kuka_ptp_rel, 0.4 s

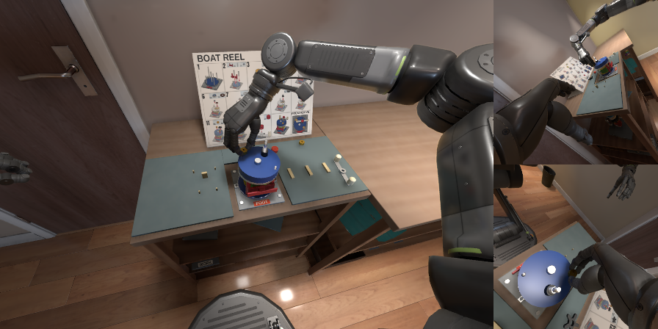R joints 120 35 -108 86 139 -71 -65, 489 -99 132, -2 -6 -100, -29 95 -5, 10, tips 14 34 124, 24 60 125, 6 59 125, -10 41 57, -21 41 52. L joints 88 100 -72 109 154 -62 -69, 389 345 186, 21 -45 -86, -37 78 -50, 96, tips 15 12 123, 21 -106 124, 4 -106 125, -13 -107 122, -28 -104 102. Torso joints 183. Base. Head -13 40. Camera 156 -18 462, 63 -17 -76, -22 -97 4

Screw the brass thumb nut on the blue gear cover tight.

R: PTP_REL {A1 17.70, A2 1.41, A3 -18.65, A4 17.89, A5 -16.13, A6 27.40, A7 49.90}
R: GRIP(0.0)
R: SET_thumb({thumb_x 0.0, thumb_y 1.0, thumb_z -1.0})
R: SET_ring({ring_x -0.9, ring_y 0.7, ring_z -0.5})
L: PTP_REL {A1 0.11, A2 -0.01, A3 0.12, A4 -0.12, A5 0.03, A6 -0.17, A7 0.10}
SET_torso({t1 -1.0})
